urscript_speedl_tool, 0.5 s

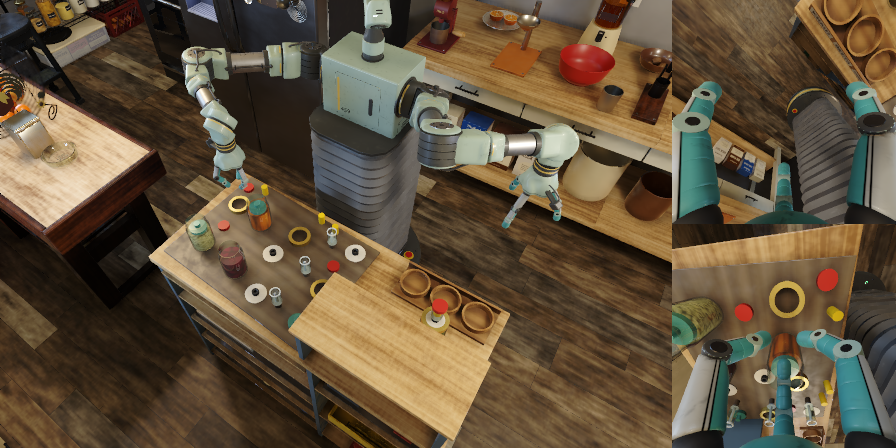R -341 1061 1010, 0 100 -1, 94 1 33, 35, tips 0 -25 147, 22 13 147, -22 13 146. L 501 940 785, 0 100 0, -77 0 -64, 142, tips 0 82 147, 71 -41 147, -71 -41 147. Base. Camera 1221, -1 79 62, 100 1 0

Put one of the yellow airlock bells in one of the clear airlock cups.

speedl(in_tool([0.074, 0.137, 0.089, 0.00, 0.00, -0.36]), a=5) # right
rq_move(193) # right
set_thumb([0.000, 0.000, 0.000]) # right
set_index([0.000, 0.000, 0.000]) # right
set_middle([0.000, 0.000, 0.000]) # right
speedl(in_tool([0.000, 0.000, 0.000, 0.00, 0.00, 0.00]), a=5) # left
rq_move(0) # left
set_thumb([0.000, 0.000, 0.000]) # left
set_index([0.000, 0.000, 0.000]) # left
set_middle([0.000, 0.000, 0.000]) # left
set_base([0.000, 0.000, 0.000])
